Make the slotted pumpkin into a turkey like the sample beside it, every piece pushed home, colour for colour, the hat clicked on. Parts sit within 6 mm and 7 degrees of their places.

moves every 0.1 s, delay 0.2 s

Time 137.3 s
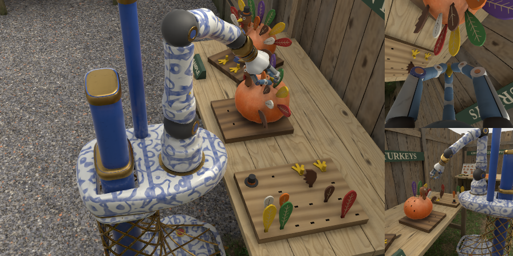C543 R570724557564575515569435533009t500488645i511506645m489506646e488638489

R487494520494492485500
R486495520493492485500
R484497519493493485500
R483499518492493485500
R482501519492493484500
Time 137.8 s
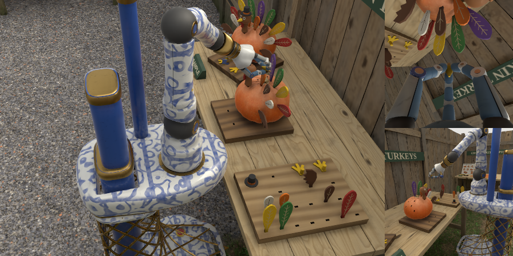C543 R563720568580557520541424551009t500488645i511506645m489506646e489638494

R481504519492494484500
R480506517492495484500
R479509516491496484500
R479512515491496484500
R478514514491497485500
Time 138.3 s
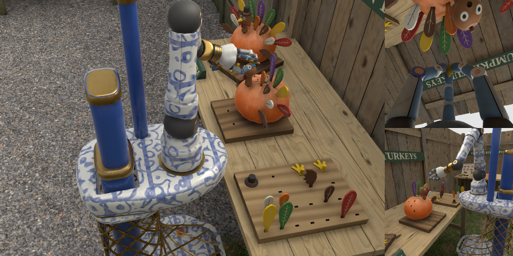C543 R553720578591534523512425565009t500488645i511506645m489506646e492640509

R477517513491498485500e496522551
R477521513490498484500
R477525512490499484500
R480527510492500486500
R485528509494500489500
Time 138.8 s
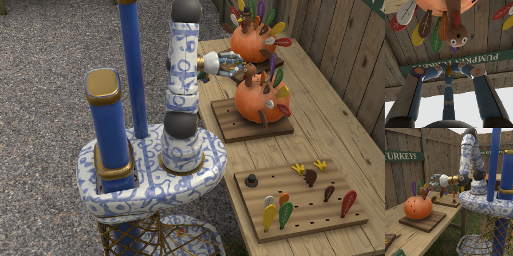C543 R541729586597511524488438578009t500488645i511506645m489506646e492650536

R495524507496499494500
R504518506
R508510503500500500500
R508504502i474485481m526486481
R505500501
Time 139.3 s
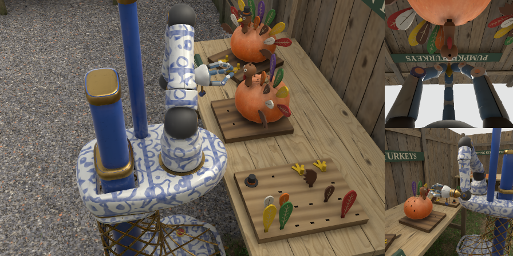C543 R535742591597497524478449583009t500488645i511506645m489506646e489666556

R502499500
hold
hold
hold
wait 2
R505502503500502501500
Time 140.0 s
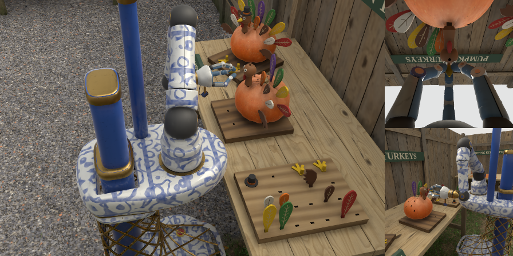C543 R537743591597497524478449583009t500488645i512506645m489506646e490667556

R509504505500503502500
R509502504
R506498502500501500500
R504497501
R504498501
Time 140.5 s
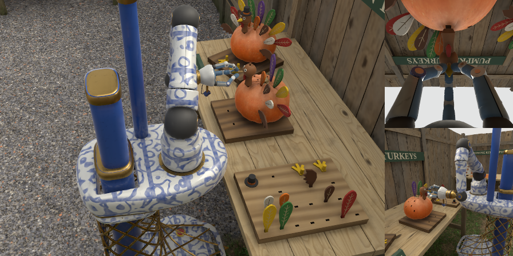C543 R541744593598499521482448584009t500488645i512506645m489506646e491668557

R504497500
R504497500
R505499500
R505501501
hold
